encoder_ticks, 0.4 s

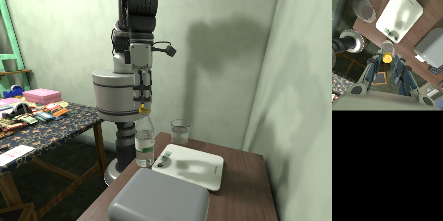R joints 49 40 86 0 55 107, 383 -411 238, 0 0 -100, 40 -92 0, 38. Torso joints 181. Camera 629 -830 392, -35 86 -37, 92 38 3
2609,2499,3021,2048,2672,3265,38,181

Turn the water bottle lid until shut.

2609,2497,3020,2047,2674,3265,38,181
